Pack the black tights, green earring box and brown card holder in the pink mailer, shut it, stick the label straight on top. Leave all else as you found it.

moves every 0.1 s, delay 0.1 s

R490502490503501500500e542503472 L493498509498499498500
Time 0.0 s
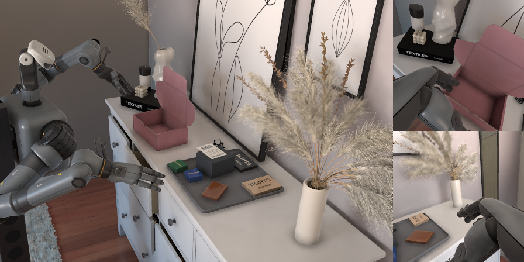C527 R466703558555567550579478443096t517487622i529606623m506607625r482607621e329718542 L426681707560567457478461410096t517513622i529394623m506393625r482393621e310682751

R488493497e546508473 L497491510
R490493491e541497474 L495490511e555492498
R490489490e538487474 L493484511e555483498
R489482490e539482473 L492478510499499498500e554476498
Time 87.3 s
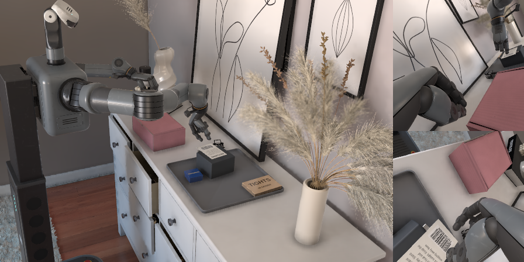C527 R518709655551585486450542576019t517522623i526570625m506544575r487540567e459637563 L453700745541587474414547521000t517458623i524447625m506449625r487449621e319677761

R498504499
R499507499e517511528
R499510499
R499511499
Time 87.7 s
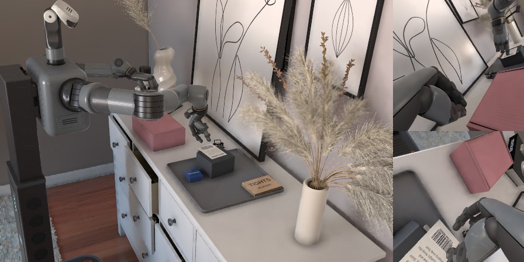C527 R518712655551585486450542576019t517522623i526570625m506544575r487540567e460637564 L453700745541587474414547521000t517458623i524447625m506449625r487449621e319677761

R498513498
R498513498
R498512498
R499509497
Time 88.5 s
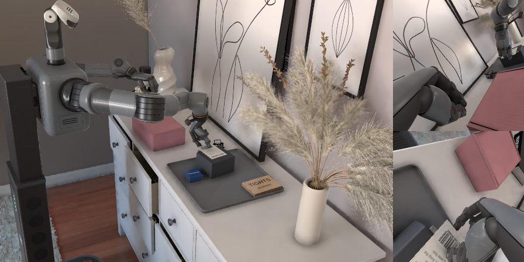C527 R519717653551585486450542576019t517522623i526570625m506544575r487540567e460639564 L453700745541587474414547521000t517458623i524447625m506449625r487449621e319677761

R501493494
R501493494
R501492495
R501492495
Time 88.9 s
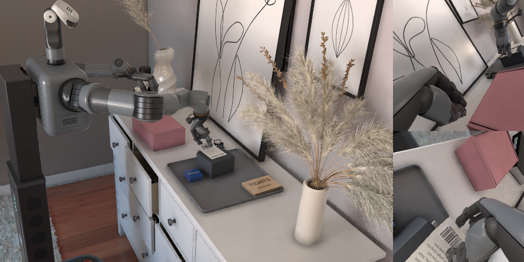C527 R520714652551585486450542576019t517522623i526570625m506544575r487540567e459638563 L453700745541587474414547521000t517458623i524447625m506449625r487449621e319677761

R501493494
R501494494
R501495495
R500496496
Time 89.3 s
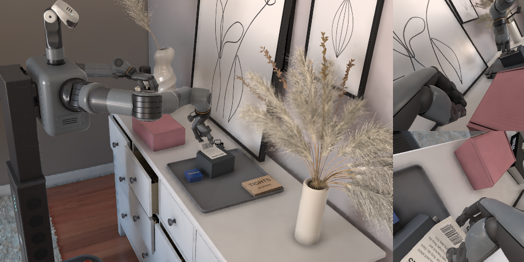C527 R521711650551585486450542576019t517522623i526570625m506544575r487540567e458637562 L453700745542587474414547521000t517458623i524447625m506449625r487449621e319677761

R499498497
hold
R498500498
hold
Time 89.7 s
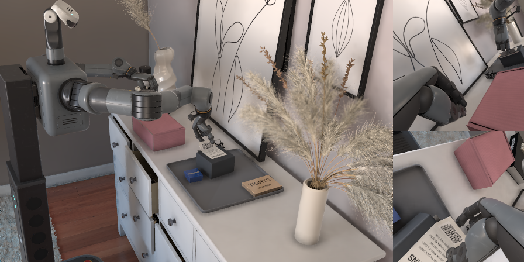C527 R521711649551585486450542576019t517522623i526570625m506544575r487540567e458636562 L453700745541587473414547521000t517458623i524447625m506449625r487449621e319677761

hold
hold
Rt500505500i499496500
R497501499
R497502500t500505500i499495500
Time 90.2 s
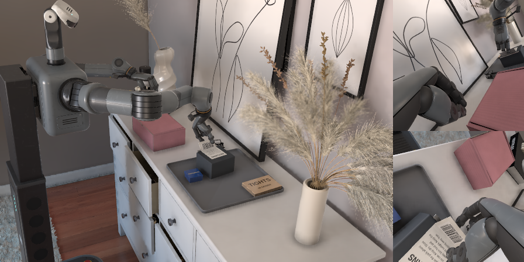C527 R521711649551585486450542576016t517524623i525569625m506544575r487540567e458636562 L453700745541587474414547521000t517458623i524447625m506449625r487449621e319677761

R497502500t500504500i499495500
R497502500t500503500i500495500
R496502501t500503500i500495500
R496502501t500504500i500495500
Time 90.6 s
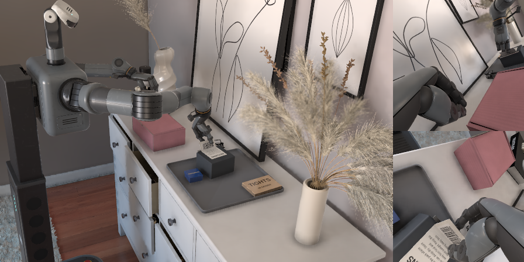C527 R521712650551585486450542576008t517529624i525563625m506544575r487540567e458637562 L453700745541587474414547521000t517458623i524447625m506449625r487449621e319677761

R496502501t500504500i500495500
R496503501t500504500i500495500
Rt500504500i500495500
R498501499t500504500i500494500
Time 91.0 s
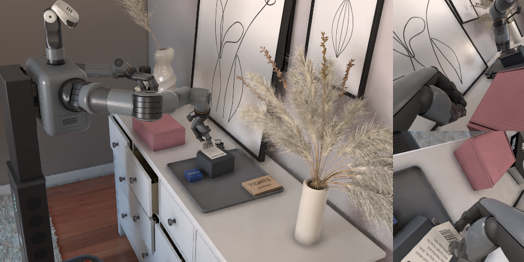C527 R520713651551585486450542576000t517534624i524557625m506544575r487540567e459637563 L453700745541587474414547521000t517458623i524447625m506449625r487449621e319677761

Rt500504500i500494500
Rt500504500
Rt500505500
Rt500503499i499496498m500500499
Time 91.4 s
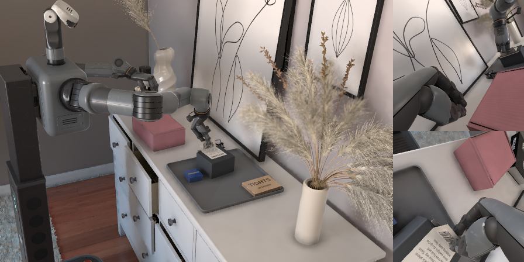C527 R520713651551585486450542576000t517537624i524552625m506544575r487540567e459637563 L453700745542587474414547521000t517458623i524447625m506449625r487449621e319677761

Rt500506498i499491497m500500497r500500498
Rt501509496i499487495r500500497
R499500499i499488495m500500497
Rt501511496i499488495m500500497r500500497
